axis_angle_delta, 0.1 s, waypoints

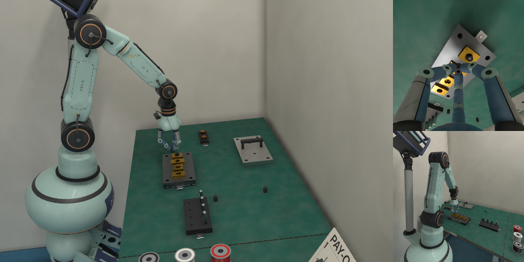R 302 84 89, -1 1 -100, 99 13 -1, 9, tips 0 -13 146, 11 6 146, -10 6 146. Base. Camera 369 -1341 817, 2 91 -42, 100 -6 -7

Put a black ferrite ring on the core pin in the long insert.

position: 1.7 -2.7 -0.5; rotation: -0.95 -0.25 -0.18 0.9; gripper: 0.0; thumb: 0.0 0.7 -0.3; index: -1.0 -0.5 -0.5; middle: 1.0 -0.6 -0.5
base: 0.0 0.0 0.0
